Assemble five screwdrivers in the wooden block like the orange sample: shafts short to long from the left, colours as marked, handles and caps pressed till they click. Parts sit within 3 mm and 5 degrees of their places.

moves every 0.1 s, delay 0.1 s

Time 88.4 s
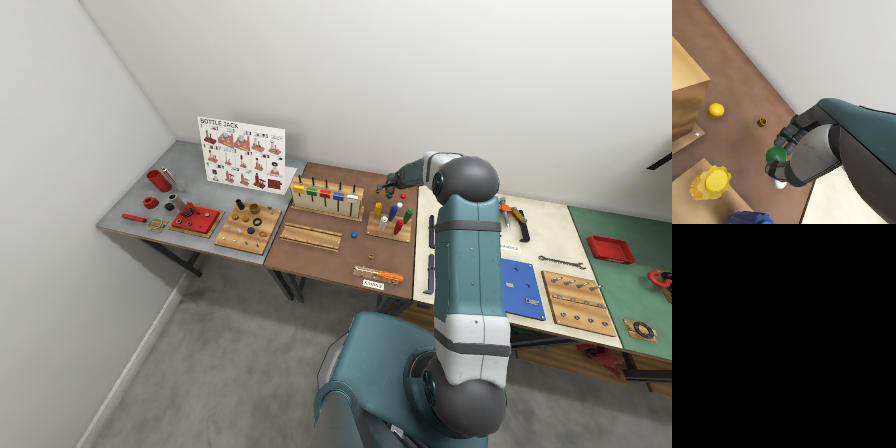C558 R556691404499600495507505600020t515529624i521565625m504565625e554577314 E525558

R527473471499505500500
R527476471499505500500
R526480472500505500500
R521489478500504500500
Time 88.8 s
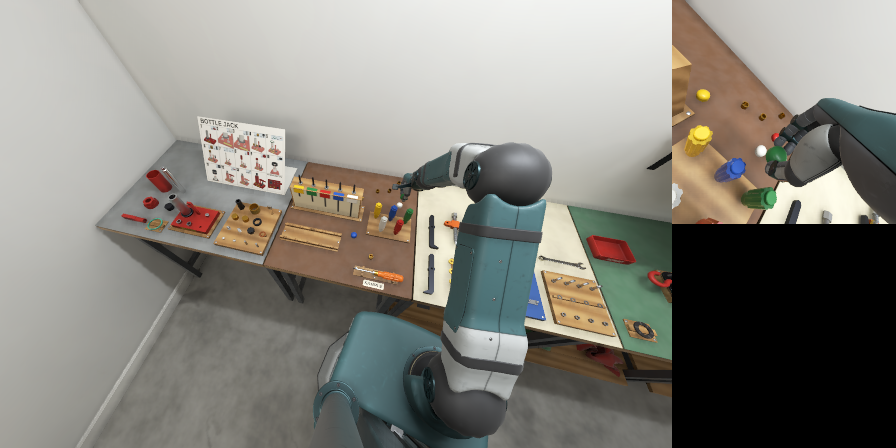C558 R568679391499600495515505599020t515529624i521565625m504565625e558563303 E525558

R515498485499503500500
R508502492
hold
hold
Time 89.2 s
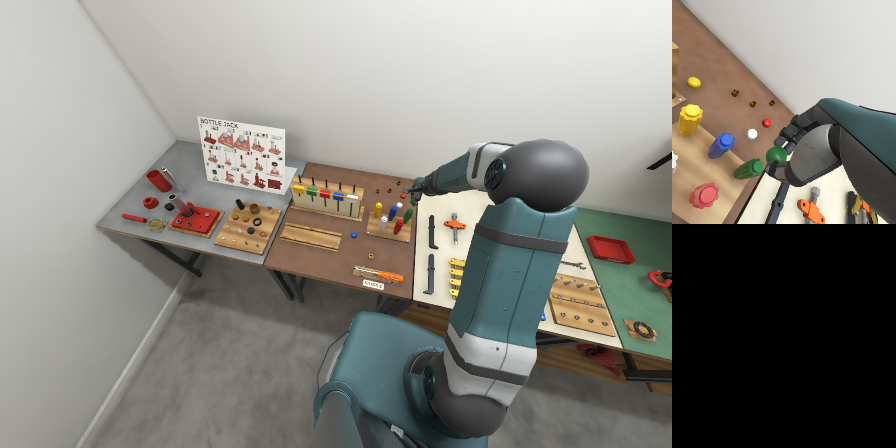C558 R574676384499600495520505598020t515529624i521565625m504565625e561558299 E525558

R501500500
hold
hold
R501513500
R501525500
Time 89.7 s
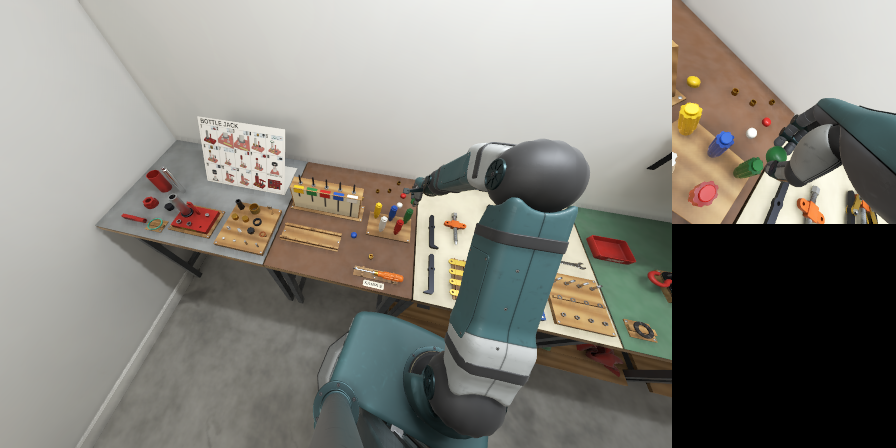C558 R574679384499600494520506598020t515529624i521565625m504565625e561560300 E525558

R501526500
R501522500
R500516499
R500511500
